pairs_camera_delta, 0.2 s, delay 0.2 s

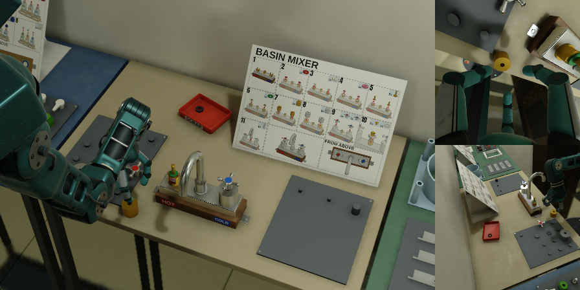R -223 108 1666, 14 81 57, 90 14 -42, 63, tips 0 -40 152, 34 20 152, -35 20 152. Base. Camera 1383, 0 -68 -73

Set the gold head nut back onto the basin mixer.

position x=-7 y=+21 z=+17 rotation rx=-1.6 ry=-0.6 rz=-1.4 grip=+1 thumb thumb_x=+0 thumb_y=+0 thumb_z=+0 index index_x=+0 index_y=+0 index_z=+0 middle middle_x=+0 middle_y=+0 middle_z=+0 | base forward=+0 left=+0 turn_left=+0.0
